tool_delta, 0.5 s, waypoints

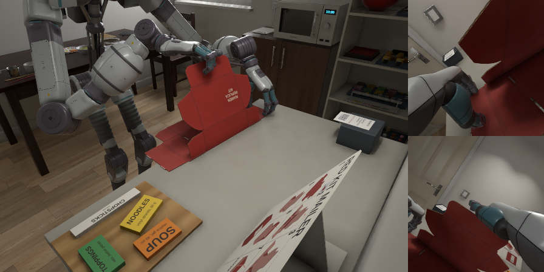R -10 352 908, 45 83 -34, 67 -56 -49, 0, tips 84 118 98, 32 90 125, 7 93 132. L 215 542 1044, -1 100 0, -69 0 73, 60, tips 22 -18 154, 30 -98 155, 6 -99 155. Base. Camera 565, -1 54 84, 100 2 0

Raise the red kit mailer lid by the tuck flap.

R521379503508501497501t500500500i500500499m500500500 L500500511498500500504t500500500i500494500m500499501 B500500500
